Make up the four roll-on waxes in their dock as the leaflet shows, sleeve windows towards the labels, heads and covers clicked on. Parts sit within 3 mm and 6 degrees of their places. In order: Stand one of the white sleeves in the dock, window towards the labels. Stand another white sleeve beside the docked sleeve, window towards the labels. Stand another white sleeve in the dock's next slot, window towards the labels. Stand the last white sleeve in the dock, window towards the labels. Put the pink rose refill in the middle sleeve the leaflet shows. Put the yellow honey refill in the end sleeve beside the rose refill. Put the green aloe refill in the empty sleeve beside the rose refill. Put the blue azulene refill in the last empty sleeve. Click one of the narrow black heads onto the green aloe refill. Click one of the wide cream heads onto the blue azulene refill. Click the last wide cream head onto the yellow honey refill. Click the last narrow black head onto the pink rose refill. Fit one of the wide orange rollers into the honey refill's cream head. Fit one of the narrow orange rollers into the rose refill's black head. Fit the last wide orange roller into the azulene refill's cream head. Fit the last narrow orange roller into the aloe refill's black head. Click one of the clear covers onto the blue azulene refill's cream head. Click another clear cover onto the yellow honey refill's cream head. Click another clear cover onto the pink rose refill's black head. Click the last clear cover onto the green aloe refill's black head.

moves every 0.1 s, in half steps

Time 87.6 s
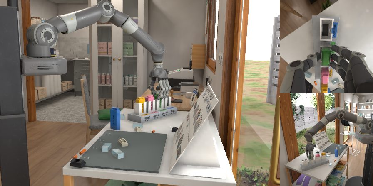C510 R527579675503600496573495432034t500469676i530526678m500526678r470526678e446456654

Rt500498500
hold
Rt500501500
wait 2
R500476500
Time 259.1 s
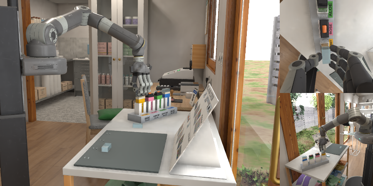C510 R498569644505600495566492425022t500476675i530518678m500521678r470520678e411458680

R499512502m500492497
R497512503
R499514502t500516494i500491497m500490497r500492497
R500514500t500518493i500490496m500489496r500491496
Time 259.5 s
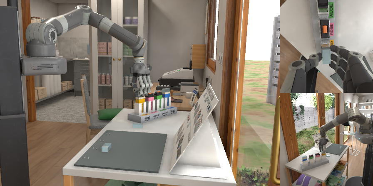C510 R498570645505600496566494425022t500477675i530518678m500522677r470520677e412458679

Rt500520492i500488496m500488496r500489496
R500508500
R500500500r500490497
R500490500
R500480500
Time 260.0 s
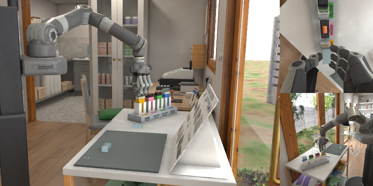C510 R498569645505600496566494425022t500477675i530518678m500522677r470520677e411457679

R498482499t500515495i500491497m500490497r500492498
Rt500513496i500492497m500491497r500493498e495504503
hold
hold
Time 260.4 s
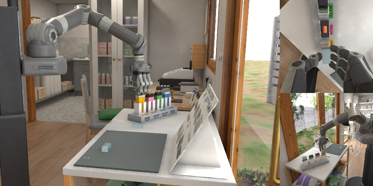C510 R498567645505600496566494425022t500476675i530518678m500522677r470520677e411457679

hold
R500510500
R500520500t500511496i500494498m500493498r500495498
R500514500t500504499i500498499m500498499r500498499
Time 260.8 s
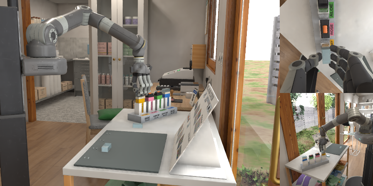C510 R498570645505600496566494425022t500476675i530519678m500522677r470521677e411458680

Rt500499500i500501500m500501500r500501500
Rt500498500i500502500m500502500r500502500
R500502500t500496500i500503500m500503500r500503500
Rt500496500i500504500m500504500r500504500
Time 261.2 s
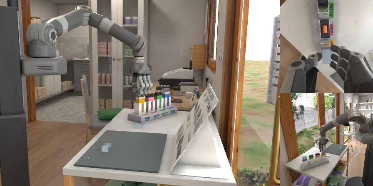C510 R498570645505600496566494425028t500473675i530521678m500524678r470523678e411459680

Rt500494500i500508500m500505500r500507500
Rt500496500
Rr500503500
hold
hold
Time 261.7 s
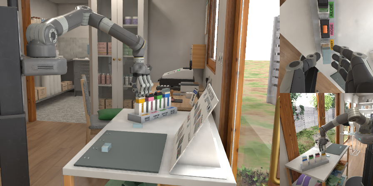C510 R498570645505600496566494425037t500469675i530529678m500529678r470529678e411459680

hold
R501474498
R499452489500504500500t500498500i500502500m500502500r500502500
R494456448502520501500
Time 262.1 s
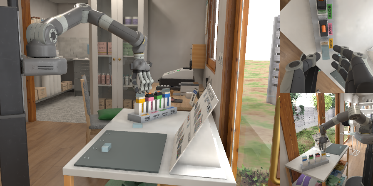C510 R498563643505600496563494423038t500468675i530529678m500530678r470530678e410455679

R494478405502538501500i500502500
R494510384502550501500e551516483
R492540386503556503500e561538487
R492570404502558501500e567562489
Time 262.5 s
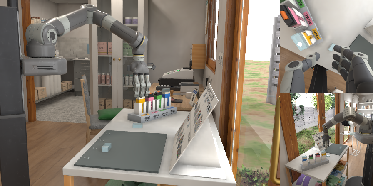C510 R496568619502600497529497404041t500467675i530531678m500531678r470531678e420457675

R494594427500558503500e563580494
R496612449499554502500e552596497
R498614469500548500500e537598500
R498592487498532499500
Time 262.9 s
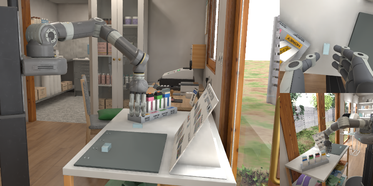C510 R495591609499600497490497401041t500467675i530531678m500531678r470531678e432477673

R498562496498514499500
R499532502
hold
hold
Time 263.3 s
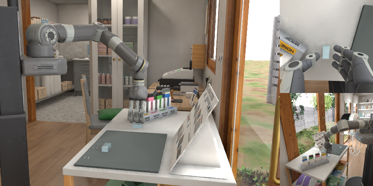C510 R495598609499600496487496401041t500467675i530531678m500531678r470531678e434483674

hold
R500514500
R500528500
R500534500
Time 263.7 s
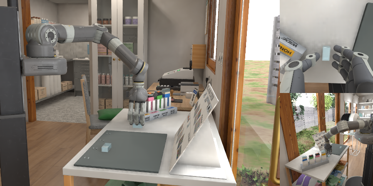C510 R495601609499600496488496401041t500467675i530531678m500531678r470531678e434485673

R500530500501500498500
R498518499
hold
R500500500
Rt500503500i500496500m500497500r500497500
